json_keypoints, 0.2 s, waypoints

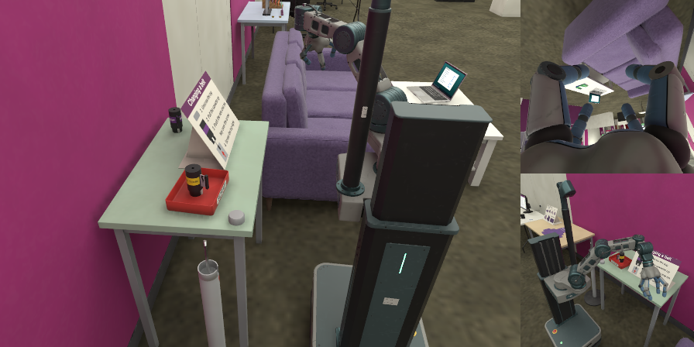R 669 274 317, 55 -21 -81, 83 26 50, 87, tips 0 -53 157, 54 0 157, 0 53 157, -54 0 157. Base. Camera -1036 317 833, 82 11 -56, 13 -99 0
{"arm": {"points": [602.8, 298.7, 413.9, 624.2, 260.0, 290.1, 713.1, 288.0, 343.3], "thumb": [0.0, -52.9, 157.0], "index": [53.5, 0.0, 157.1], "middle": [0.0, 53.5, 157.3], "ring": [-53.6, 0.0, 157.1]}, "base": [0.0, 0.0, 0.000]}

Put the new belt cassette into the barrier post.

{"arm": {"points": [601.9, 298.9, 413.8, 623.5, 260.4, 289.9, 712.4, 289.3, 343.2], "thumb": [0.0, -53.0, 157.1], "index": [53.8, 0.0, 157.1], "middle": [0.0, 53.8, 157.3], "ring": [-53.9, 0.0, 157.1]}, "base": [59.0, 2.6, 0.098]}
